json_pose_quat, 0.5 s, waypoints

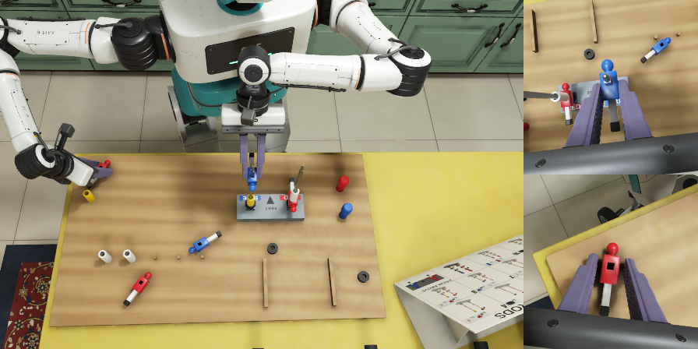R 150 -427 32, -29 33 -90, 76 65 0, 36. L 370 -66 225, 42 -12 -90, -29 -96 0, 21. Base. Camera 766 -221 1103, -39 18 -90, 32 95 5
{"right": {"position": [0.150, -0.427, 0.032], "rotation": [0.206, -0.406, -0.885, -0.092], "gripper": 0.036}, "left": {"position": [0.370, -0.066, 0.225], "rotation": [0.031, 0.964, -0.143, 0.222], "gripper": 0.021}, "base": [0.000, 0.000, 0.000]}

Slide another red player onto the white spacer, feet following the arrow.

{"right": {"position": [0.150, -0.427, 0.033], "rotation": [0.205, -0.407, -0.885, -0.092], "gripper": 0.000}, "left": {"position": [0.370, -0.066, 0.131], "rotation": [0.032, 0.964, -0.144, 0.222], "gripper": 0.000}}
